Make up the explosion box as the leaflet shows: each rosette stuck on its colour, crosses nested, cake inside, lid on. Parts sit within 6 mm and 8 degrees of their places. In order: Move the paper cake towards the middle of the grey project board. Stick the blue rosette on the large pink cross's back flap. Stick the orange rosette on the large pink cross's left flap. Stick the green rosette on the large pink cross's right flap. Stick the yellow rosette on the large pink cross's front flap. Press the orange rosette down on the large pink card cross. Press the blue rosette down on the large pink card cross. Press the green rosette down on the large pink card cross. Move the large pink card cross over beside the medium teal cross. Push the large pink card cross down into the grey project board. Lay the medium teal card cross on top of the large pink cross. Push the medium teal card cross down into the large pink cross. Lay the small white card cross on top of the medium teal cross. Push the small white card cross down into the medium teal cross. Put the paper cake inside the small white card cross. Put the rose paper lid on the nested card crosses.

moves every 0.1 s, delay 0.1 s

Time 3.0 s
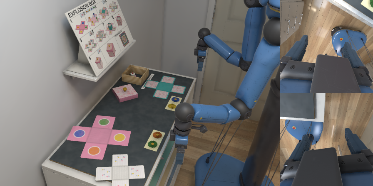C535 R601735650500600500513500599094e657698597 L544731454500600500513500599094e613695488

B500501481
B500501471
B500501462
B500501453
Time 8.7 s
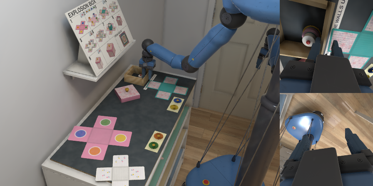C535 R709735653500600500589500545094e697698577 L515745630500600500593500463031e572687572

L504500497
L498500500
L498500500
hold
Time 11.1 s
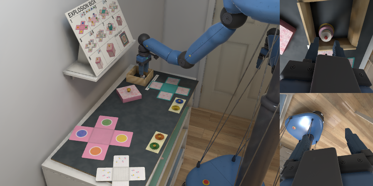C535 R709735653500600500589500545094e697698577 L508738633500600500559500581039e565682577

L497500501500487500503
L499500500500493500500
hold
hold
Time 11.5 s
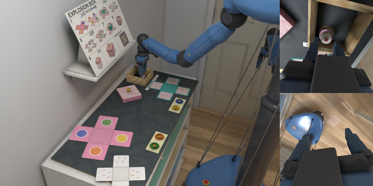C535 R709735653500600500589500545094e697698577 L507738634500600500540500592039e564681578

hold
hold
hold
hold
hold
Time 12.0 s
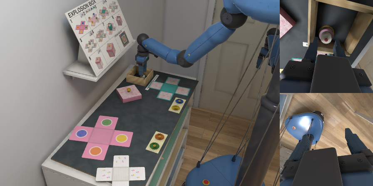C535 R709735653500600500589500545094e697698577 L507738634500600500540500592042e564681578

hold
L501505500500501501500
L501511500
L500513500
L500512500
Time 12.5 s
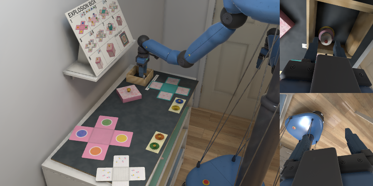C535 R709735653500600500589500545094e697698577 L507741634499600500540500591042e564681578

L500512500
L500511500
L500506500
hold
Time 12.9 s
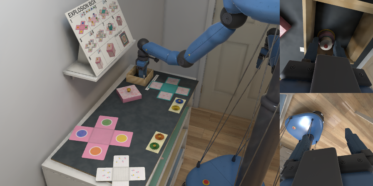C535 R709735653500600500589500545094e697698577 L507747634499600500541500591042e564681578

hold
L500499500500500500497
L500499500500500500496
hold
L500500500
hold
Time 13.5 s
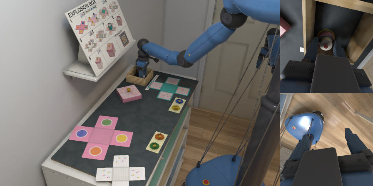C535 R709735653500600500589500545094e697698577 L507746634499600500541500591038e564681578

L500500500500500500497
hold
L500499500500500500497
hold
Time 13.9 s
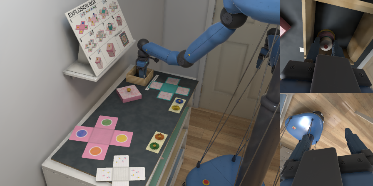C535 R709735653500600500589500545094e697698577 L507746634499600500541500591032e564681578

L500500500500500500497
hold
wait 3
L499492503
L497483505
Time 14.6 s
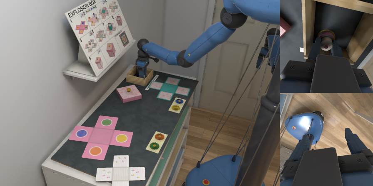C535 R709735653500600500589500545094e697698577 L507746634500600500540500591031e564681578

L498474504
L499469502
L499468501500501500500
L500472499500502500500
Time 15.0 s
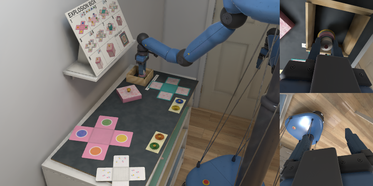C535 R709735653500600500589500545094e697698577 L506734635499600500541500591031e563680579

L502483491500506500500
L504494483500512499500
L506499473500519499500
L507500466499525500500
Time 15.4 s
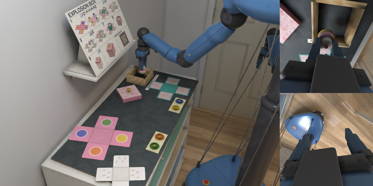C535 R709735653500600500589500545094e697698577 L507728630500600501553500585031e565683575

L509501461499528500500
L509501459500529500500
L510503458500530500500
L510505458499531500500
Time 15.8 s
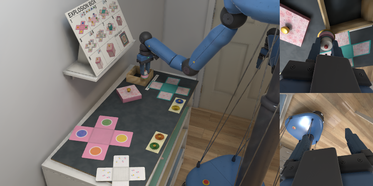C535 R709735653500600500589500545094e697698577 L511728613499600501584500555031e573691563

L509508459499531500500
L508511459500530500500
L509514459500530500500
L509517459499530500500
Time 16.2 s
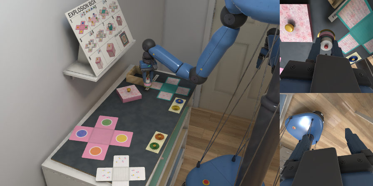C535 R709735653500600500589500545094e697698577 L515733594500600501599500511031e582696552

L509517462499528500500
L508515466500525500500
L505511474500519500500
L504507483499513500500
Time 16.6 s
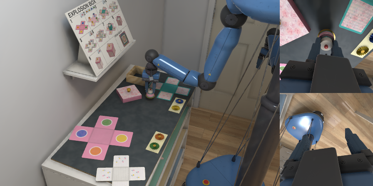C535 R709735653500600500589500545094e697698577 L518740578500600501596500471031e590698545

L502504492499507500500
hold
hold
hold
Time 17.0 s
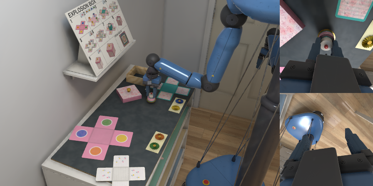C535 R709735653500600500589500545094e697698577 L519741575500600500593500462031e591698545

L499506499
L499512499
L500513499500499500500
L500510500500499500514
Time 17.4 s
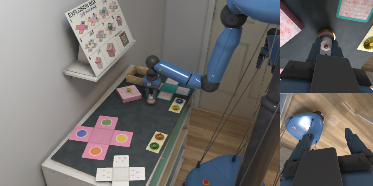C535 R709735653500600500589500545094e697698577 L519745575500600500593500463031e592698545

L500505500500500500500
L500501500
hold
hold
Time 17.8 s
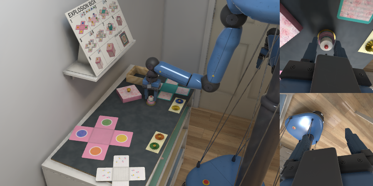C535 R709735653500600500589500545094e697698577 L519747575500600500593500463045e592698544

hold
L500496500
L500491500
L500484500
L501478500
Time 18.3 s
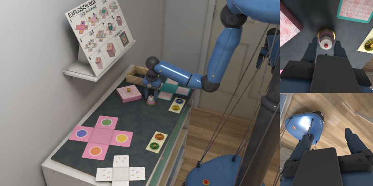C535 R709735653500600500589500545094e697698577 L519744575500600500593500463045e592698545

L504478500
L510482501500500500504
L523490502
L534499502500500500507
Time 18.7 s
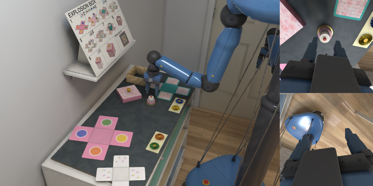C535 R709735653500600500589500545094e697698577 L522735575499600500593501463045e594698544

L542506503
L545511503500500500510
L546513503
L545514503
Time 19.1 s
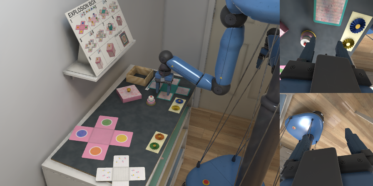C535 R709735653500600500589500545094e697698577 L538738576499600500593501463055e606699538

L541513503
L534511503500500499503
L525508502
L517505501
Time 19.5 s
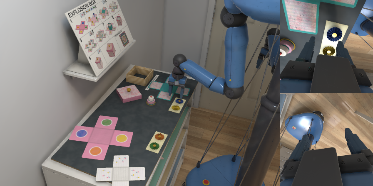C535 R709735653500600500589500545094e697698577 L558744577499600499593500463058e619696526

L509503501
hold
hold
hold
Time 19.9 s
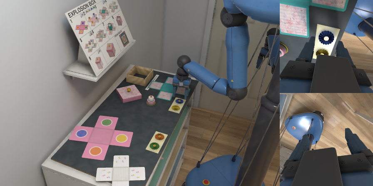C535 R709735653500600500589500545094e697698577 L561745578500600500593500463058e620696524

L500507499
L500515499501500500500
L500517499
L501515499
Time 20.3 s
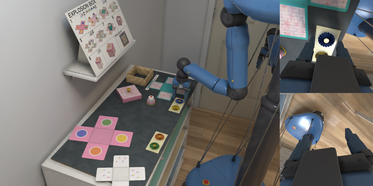C535 R709735653500600500589500545094e697698577 L561750577500600500593500463058e621695524

L501509500
hold
hold
L500499500500500500497
L500499500500500500496
